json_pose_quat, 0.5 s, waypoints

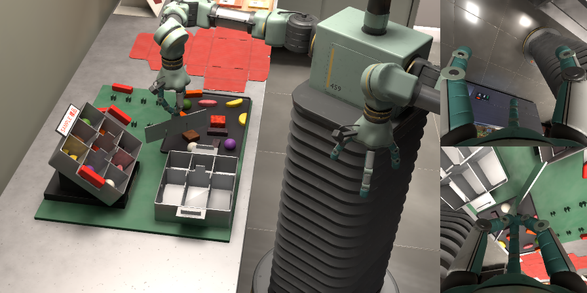R 406 -388 183, -3 4 -100, -38 -93 -2, 0, tips 0 -8 146, 5 4 146, -5 4 145. L 419 233 311, 0 0 -100, 0 -100 0, 142, tips 0 82 147, 71 -41 147, -71 -41 147. Base. Camera 1588 746 1259, -63 -51 -59, -65 76 4
{"right": {"position": [0.406, -0.388, 0.183], "rotation": [0.015, -0.981, 0.191, 0.019], "gripper": 0.000, "thumb": [0.000, -0.008, 0.146], "index": [0.005, 0.004, 0.146], "middle": [-0.005, 0.004, 0.145]}, "left": {"position": [0.419, 0.233, 0.311], "rotation": [0.001, -1.000, -0.001, 0.001], "gripper": 0.142, "thumb": [0.000, 0.082, 0.147], "index": [0.071, -0.041, 0.147], "middle": [-0.071, -0.041, 0.147]}, "base": [0.000, 0.000, 0.000]}

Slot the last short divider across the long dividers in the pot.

{"right": {"position": [0.515, -0.210, 0.190], "rotation": [0.021, -0.896, 0.441, 0.040], "gripper": 0.025, "thumb": [0.000, 0.015, 0.131], "index": [-0.020, -0.012, 0.124], "middle": [0.020, -0.012, 0.123]}, "left": {"position": [0.419, 0.234, 0.310], "rotation": [0.000, -1.000, -0.001, 0.000]}}
